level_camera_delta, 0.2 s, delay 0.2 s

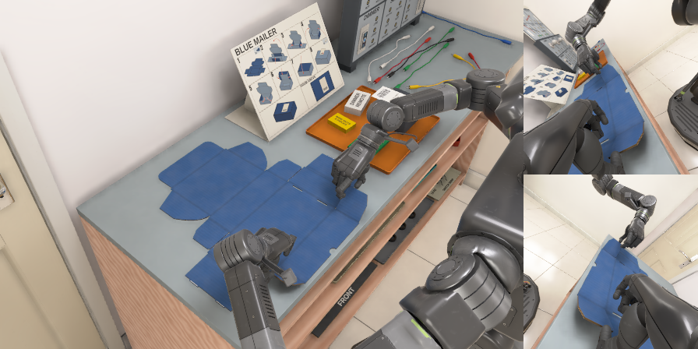R 231 902 863, -10 99 -9, -70 -13 -70, 30, tips 16 15 107, 16 76 108, 6 44 74, -10 41 66, -22 39 60. L 42 900 636, 7 99 11, -56 13 -82, 31, tips 16 -14 107, 16 -77 108, 6 -43 74, -10 -40 66, -22 -39 60. Base. Camera 952, 0 69 72, 100 0 0

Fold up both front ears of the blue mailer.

R464488454499499500494t499506497i500500500m500500500r500500500l501500500 L537489542501500499494t500493497i500501500m500500500r500500500l500500500 B500500500
